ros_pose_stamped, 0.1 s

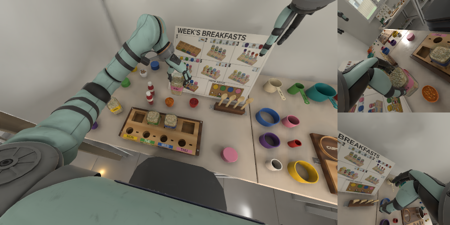R 488 -169 1145, -1 0 -100, 81 -58 -1, 63, tips 12 1 105, 18 77 106, 3 77 105. L 491 69 964, 0 1 -100, 11 99 1, 48, tips 13 -9 104, 17 -69 105, 3 -70 105. Base. Head 13 52. Camera 145 17 1323, 46 14 -87, 22 -97 -4
right_pose: {position: {x: 0.4882, y: -0.1694, z: 1.1449}, orientation: {x: -0.889, y: -0.457, z: 0.002, w: 0.002}}
right_gripper: {position: 0.0630}
right_thumb: {thumb_x: 0.0122, thumb_y: 0.0013, thumb_z: 0.1047}
right_index: {index_x: 0.0181, index_y: 0.0767, index_z: 0.1057}
right_middle: {middle_x: 0.0029, middle_y: 0.0770, middle_z: 0.1054}
left_pose: {position: {x: 0.4912, y: 0.0693, z: 0.9641}, orientation: {x: 0.055, y: 0.998, z: 0.005, w: 0.002}}
left_gripper: {position: 0.0477}
left_thumb: {thumb_x: 0.0132, thumb_y: -0.0093, thumb_z: 0.1045}
left_index: {index_x: 0.0172, index_y: -0.0695, index_z: 0.1052}
left_middle: {middle_x: 0.0031, middle_y: -0.0697, middle_z: 0.1051}
base: {forward: 0.0000, left: 0.0000, turn_left: 0.000}
head: {pan: 0.227, tilt: 0.911}

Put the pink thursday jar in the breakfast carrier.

right_pose: {position: {x: 0.4877, y: -0.1696, z: 1.1450}, orientation: {x: -0.889, y: -0.457, z: 0.002, w: 0.002}}
right_gripper: {position: 0.0629}
right_thumb: {thumb_x: 0.0123, thumb_y: 0.0008, thumb_z: 0.1047}
right_middle: {middle_x: 0.0030, middle_y: 0.0774, middle_z: 0.1054}
left_pose: {position: {x: 0.4519, y: 0.0296, z: 0.9576}, orientation: {x: 0.039, y: 0.999, z: 0.000, w: -0.002}}
left_gripper: {position: 0.0330}
left_thumb: {thumb_x: 0.0158, thumb_y: -0.0439, thumb_z: 0.0946}
left_index: {index_x: 0.0169, index_y: -0.0465, index_z: 0.1003}
left_middle: {middle_x: 0.0035, middle_y: -0.0561, middle_z: 0.1020}
